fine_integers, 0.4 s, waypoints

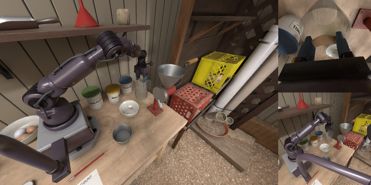R 499 60 174, 0 0 -100, 26 -97 0, 50. Camera 122 -412 537, 47 62 -63, 80 -60 0
49896,5981,17412,-31135,-4115,-6,4972

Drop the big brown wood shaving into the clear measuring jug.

50055,5858,14412,-31108,-4086,37,5772
